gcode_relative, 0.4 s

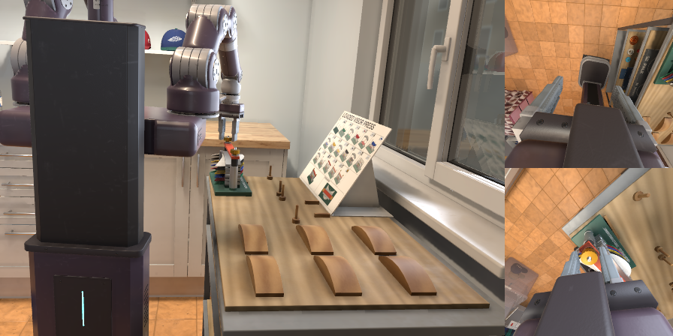R 549 -255 165, 0 1 -100, -33 -94 -1, 39. L 393 131 289, 0 0 -100, 0 -100 0, 94. Base. Camera -1091 -337 455, 97 -1 -24, 1 -100 6

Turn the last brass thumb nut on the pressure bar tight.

T1 G91 G1 X-0.1 Y-0.3 Z-0.1 A-0.3 B-0.2 C51.4 S38.9
